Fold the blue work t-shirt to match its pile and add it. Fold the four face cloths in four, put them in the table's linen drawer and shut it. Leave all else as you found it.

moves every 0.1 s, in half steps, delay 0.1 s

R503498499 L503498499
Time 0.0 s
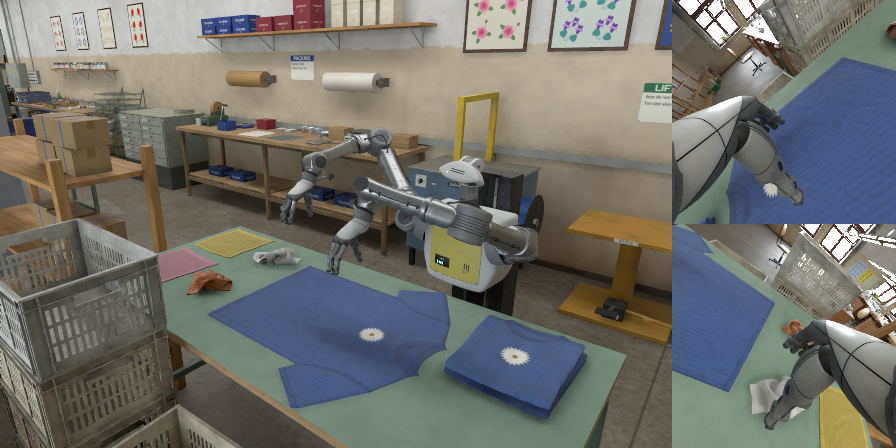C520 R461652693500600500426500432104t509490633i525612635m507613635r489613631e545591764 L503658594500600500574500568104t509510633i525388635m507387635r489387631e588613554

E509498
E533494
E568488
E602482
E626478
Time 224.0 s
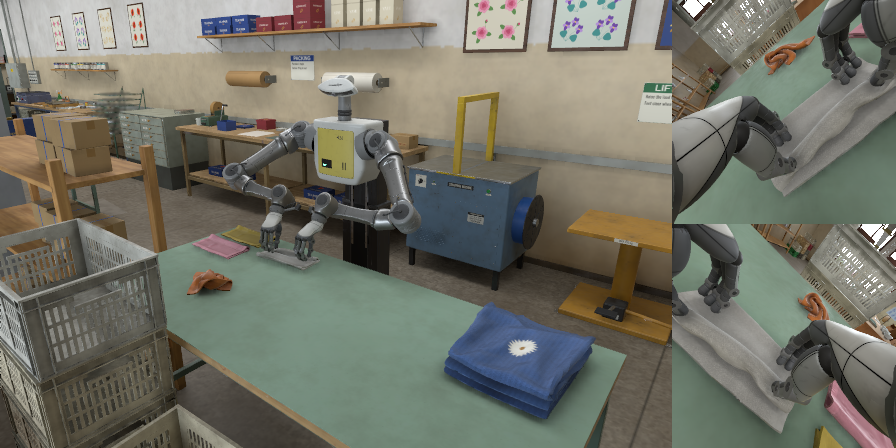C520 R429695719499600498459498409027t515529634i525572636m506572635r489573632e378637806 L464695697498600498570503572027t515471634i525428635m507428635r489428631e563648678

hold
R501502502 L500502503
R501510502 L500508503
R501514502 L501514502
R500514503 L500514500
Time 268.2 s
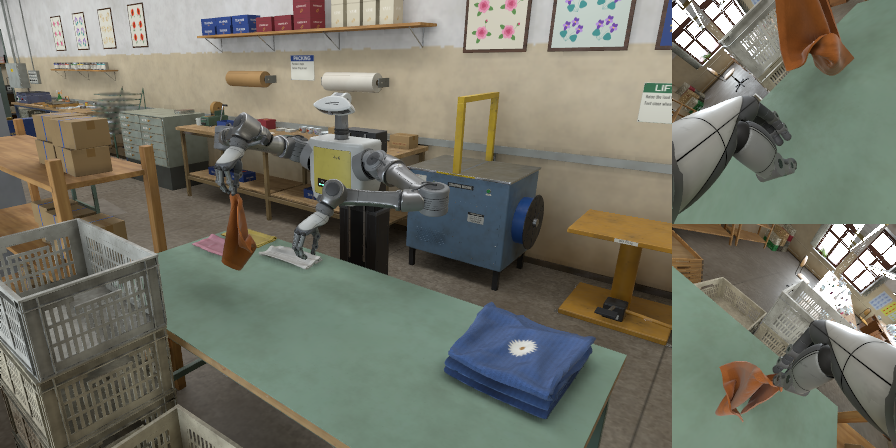C520 R407610641500600499445500416000t517540635i525555636m504552635r489551631e385581743 L470663628500600500583500556030t515472634i524426635m507426635r489426631e581619641

Rt504533485
Rt504533485
Rt504533485
Rt504533485
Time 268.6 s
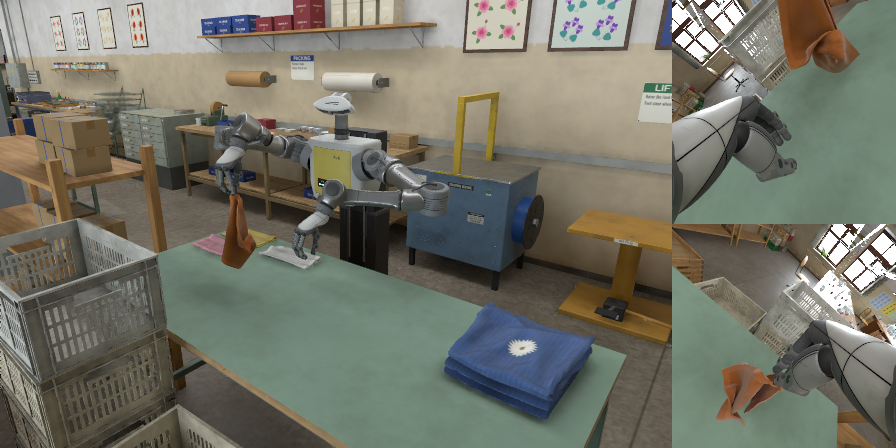C520 R407610641500600500445500416000t517540635i525555636m504552635r489551631e385581743 L470663628500600500583500556030t515472634i524426635m507426635r489426631e581619641

Rt504533485
Rt504533485
Rt504533485
Rt504533485
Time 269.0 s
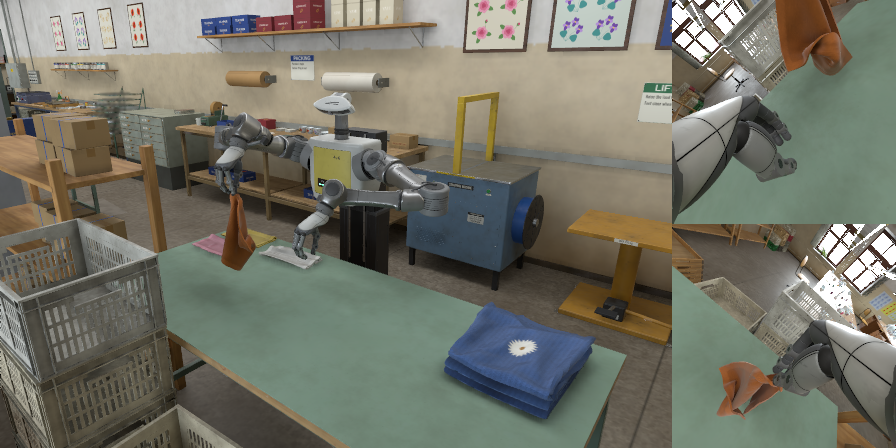C520 R407610641500600500445500416000t517540635i525555636m504552635r489551631e385581743 L470663628500600500583500556030t515472634i524426635m507426635r489426631e581619641

Rt504533485
Rt504533485
Rt504533485
Rt504533485
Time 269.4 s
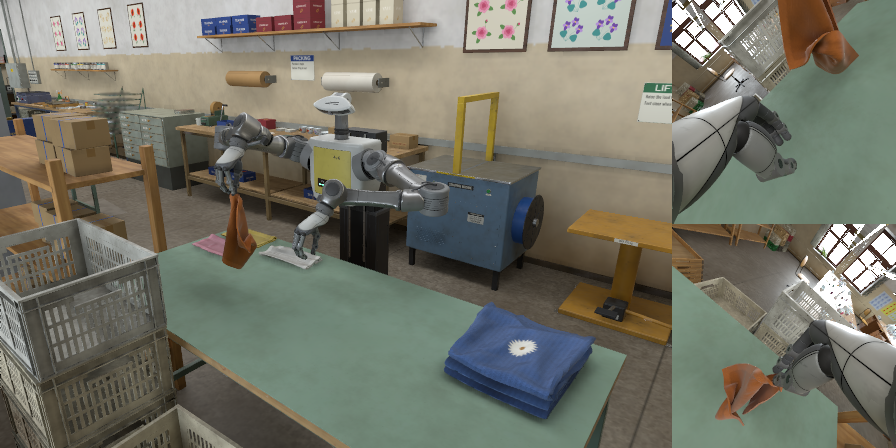C520 R407610641500600500445500416000t517540635i525555636m504552635r489551631e385581743 L470663628500600500583500556030t515472634i524426635m507426635r489426631e581619641

Rt504533485
Rt504533485
Rt504533485
Rt504533485
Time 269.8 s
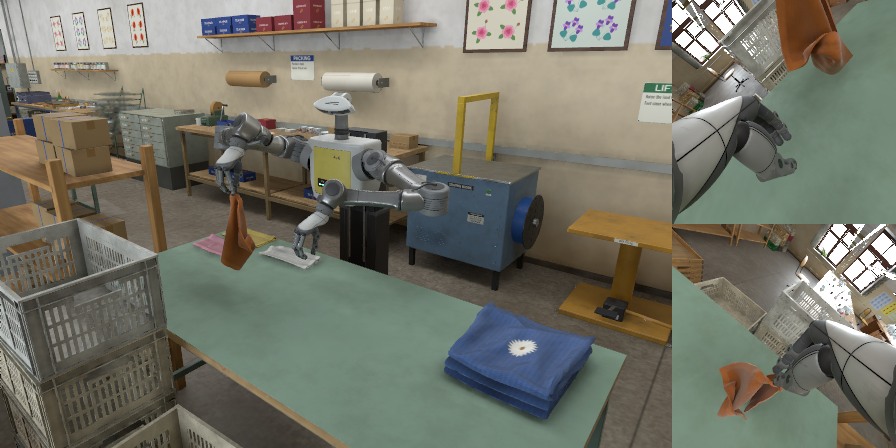C520 R407610641500600500445500416000t517540635i525555636m504552635r489551631e385581743 L470663628500600500583500556030t515472634i524426635m507426635r489426631e581619641

Rt504533485
Rt504533485
Rt504533485
Rt504533485
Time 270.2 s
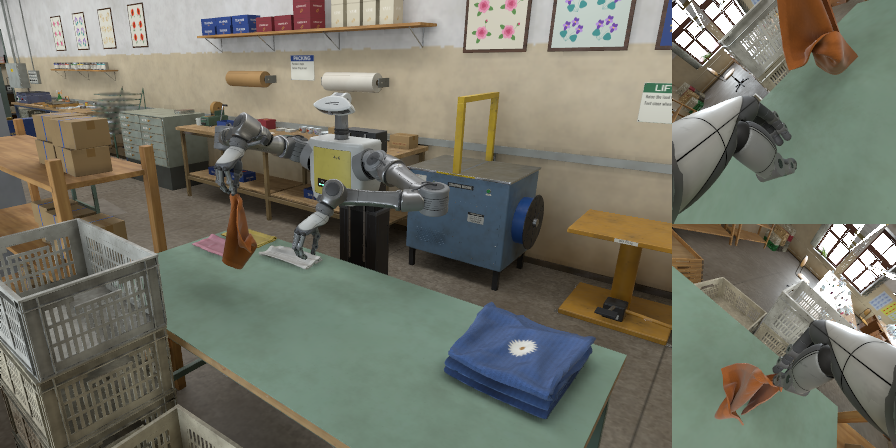C520 R407610641500600500445500416000t517540635i525555636m504552635r489551631e385581743 L470663628500600500583500556030t515472634i524426635m507426635r489426631e581619641

Rt504533485
Rt504533485
Rt504533485
Rt504533485
